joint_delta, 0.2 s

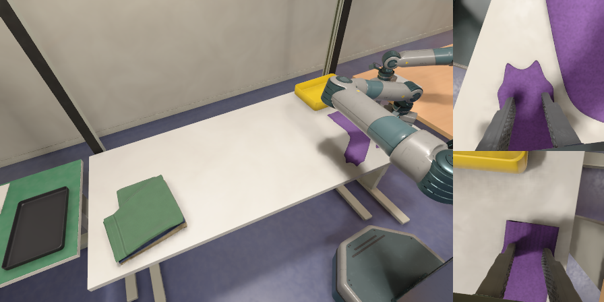R joints 85 48 -93 93 -94 82 -125, 640 -318 17, 0 1 -100, -15 -99 -1, 42. L joints 91 -4 -103 105 -93 77 45, 420 -143 17, 0 0 -100, 90 43 0, 42. Torso joints 639. Base. Camera -36 863 886, 65 -26 -71, -46 -88 -9

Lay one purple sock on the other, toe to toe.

R498499499499498498500500 L501499494499499494500500 B500500500
